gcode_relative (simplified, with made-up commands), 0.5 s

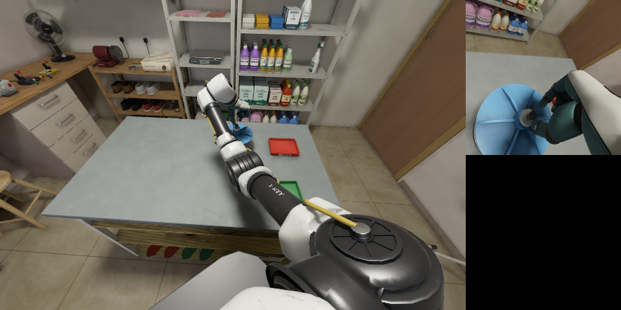R 606 -426 1007, 0 0 -100, 18 -98 0, 12, tips 15 28 124, 15 66 126, 6 43 74, -10 40 66, -22 39 60. Base. Head -33 45. Camera 76 -48 1460, 57 -38 -73, -54 -84 2

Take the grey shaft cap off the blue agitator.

G91 G1 X1.3 Y-0.6 Z-22.5 A0.0 B0.0 C0.0 S11.7
